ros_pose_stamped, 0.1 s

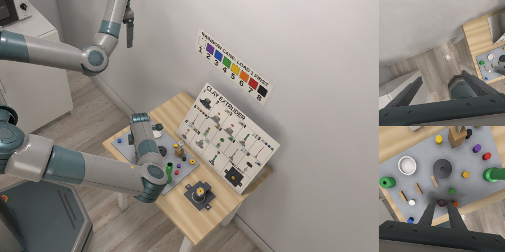R 537 -136 22, 0 0 -100, -33 -94 0, 36. L 675 308 310, 0 0 -100, 0 -100 0, 128. Base. Camera 146 -857 1434, 39 44 -81, 85 -51 13
right_pose: {position: {x: 0.5370, y: -0.1365, z: 0.0221}, orientation: {x: -0.986, y: 0.167, z: 0.001, w: 0.000}}
right_gripper: {position: 0.0360}
left_pose: {position: {x: 0.6753, y: 0.3081, z: 0.3101}, orientation: {x: -1.000, y: 0.000, z: 0.001, w: 0.001}}
left_gripper: {position: 0.1280}
base: {forward: 0.0000, left: 0.0000, turn_left: 0.000}

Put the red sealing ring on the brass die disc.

right_pose: {position: {x: 0.5369, y: -0.1359, z: 0.0161}, orientation: {x: -0.986, y: 0.167, z: 0.001, w: 0.001}}
left_pose: {position: {x: 0.6755, y: 0.3082, z: 0.3100}, orientation: {x: -1.000, y: 0.000, z: 0.001, w: 0.000}}
